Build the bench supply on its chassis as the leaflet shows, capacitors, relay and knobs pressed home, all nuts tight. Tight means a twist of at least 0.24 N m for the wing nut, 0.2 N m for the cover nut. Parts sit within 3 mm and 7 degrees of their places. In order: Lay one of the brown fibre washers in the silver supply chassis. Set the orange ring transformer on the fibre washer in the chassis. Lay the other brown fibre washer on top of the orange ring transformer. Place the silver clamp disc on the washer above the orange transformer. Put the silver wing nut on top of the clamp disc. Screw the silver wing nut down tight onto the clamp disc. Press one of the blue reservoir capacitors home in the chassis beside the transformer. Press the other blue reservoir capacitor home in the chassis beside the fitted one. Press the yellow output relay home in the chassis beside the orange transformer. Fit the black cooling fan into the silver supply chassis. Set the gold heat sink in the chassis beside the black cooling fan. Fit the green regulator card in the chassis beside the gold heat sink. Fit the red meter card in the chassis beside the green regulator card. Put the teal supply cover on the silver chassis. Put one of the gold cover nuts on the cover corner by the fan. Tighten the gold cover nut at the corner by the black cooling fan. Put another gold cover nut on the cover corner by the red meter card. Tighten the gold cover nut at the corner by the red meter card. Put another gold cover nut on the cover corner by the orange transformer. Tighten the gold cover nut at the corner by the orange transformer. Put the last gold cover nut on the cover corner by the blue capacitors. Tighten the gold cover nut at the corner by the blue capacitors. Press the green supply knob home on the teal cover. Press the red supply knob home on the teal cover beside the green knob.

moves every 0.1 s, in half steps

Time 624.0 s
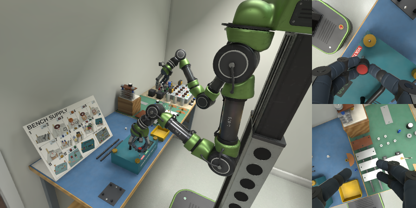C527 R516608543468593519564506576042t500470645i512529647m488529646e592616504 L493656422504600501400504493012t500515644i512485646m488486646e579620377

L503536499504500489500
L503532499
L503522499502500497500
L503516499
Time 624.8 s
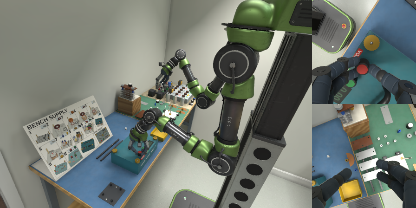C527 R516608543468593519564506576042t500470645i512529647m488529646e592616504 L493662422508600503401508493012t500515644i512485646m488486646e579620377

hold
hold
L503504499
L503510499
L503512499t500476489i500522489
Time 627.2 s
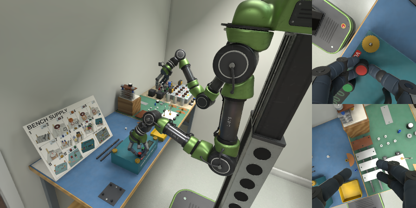C527 R516608543468593519564506576042t500470645i512529647m488529646e592616504 L493665422508600503401508493012t500513643i512484646m488485646e579620377

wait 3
Lt500481491i500517493m500518492
Lt500493498i500506498m500506498
Lt500501500i500499500m500499500
Lt500502500i500498500m500498500
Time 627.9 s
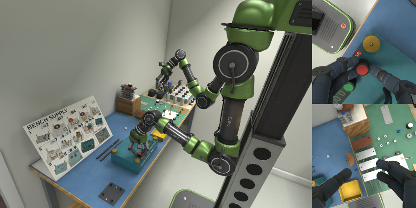C527 R516608543468593519564506576042t500470645i512529647m488529646e592616504 L493665422508600503401508493016t500517644i512483646m488484647e579619377

L503498499t500502500i500497500m500497500
Lt500503500i500496500m500496500
Lt500505501i500495500m500493500
Lt500507501
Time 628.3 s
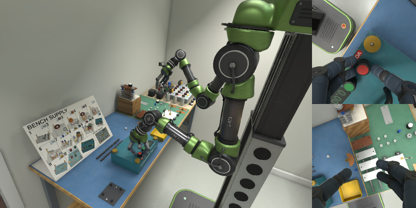C527 R516608543468593519564506576042t500470645i512529647m488529646e592616504 L493664422508600503401508493023t500520644i512479646m488480647e579620377

Lt500504501m500497500
Lm500499500
L501498498
L501488498
L501474498
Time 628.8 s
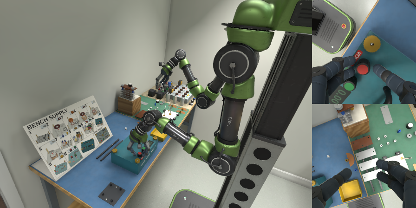C527 R516608543468593519564506576042t500470645i512529647m488529646e592616504 L493664422508600503401508493030t500524645i512477646m488477647e579620377

L501452498
L501432498
L503414499
L503406499
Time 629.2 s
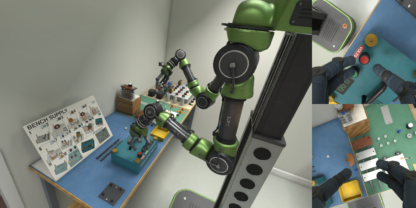C527 R516608543468593519564506576042t500470645i512529647m488529646e592616504 L493655422508600503401508493030t500524645i512477646m488477647e578620378

L503416499
L501434498
L501460498
hold
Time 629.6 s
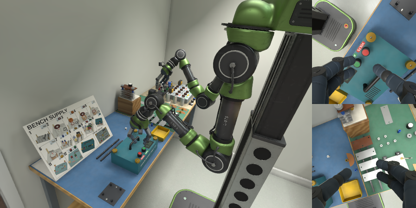C527 R516608543468593519564506576042t500470645i512529647m488529646e592616504 L493643422508600503401508493030t500524645i512477646m488477647e574620380

hold
hold
hold
hold
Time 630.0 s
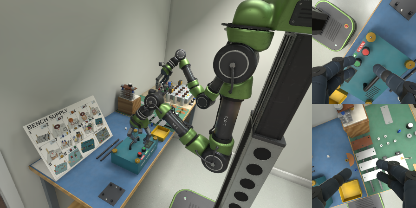C527 R516608543468593519564506576042t500470645i512529647m488529646e592616504 L493642422508600503401508493030t500524645i512477646m488477647e574620380

hold
hold
hold
hold
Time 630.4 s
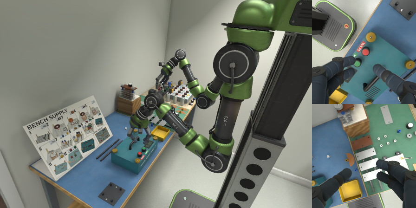C527 R516608543468593519564506576042t500470645i512529647m488529646e592616504 L493642422508600503401508493030t500524645i512477646m488477647e574620380

done
